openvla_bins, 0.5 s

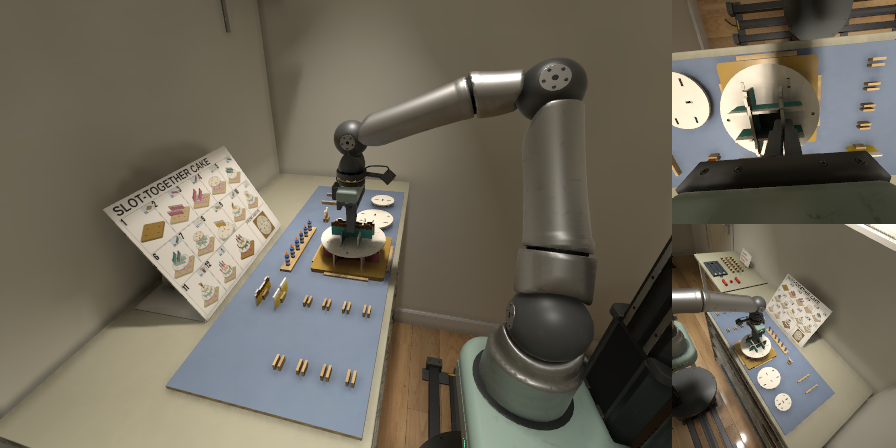R 40 6 788, 3 86 50, -25 49 -83, 3. Base. Camera 518, -3 -86 -50

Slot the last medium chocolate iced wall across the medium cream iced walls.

129 132 131 128 128 128 0 128 128 128
